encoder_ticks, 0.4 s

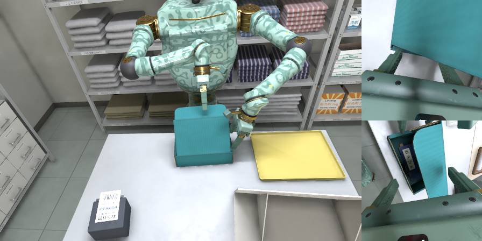R joints 89 12 -81 110 101 -126 46, 462 11 215, 46 1 -89, 89 -1 46, 110. L joints 90 33 -101 83 120 -68 -26, 537 117 85, 1 -37 -93, -100 -2 0, 81. Torso joints 336. Base. Camera 1234 9 827, -74 -10 -66, -3 99 -11
3056,2182,1125,3295,3202,615,2576,110,3071,2427,899,2989,3417,1273,1754,81,336,0,0,2048

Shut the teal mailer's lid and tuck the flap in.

3072,2142,1232,3037,3255,625,2321,110,3060,2418,892,2978,3408,1274,1748,80,336,0,0,2048
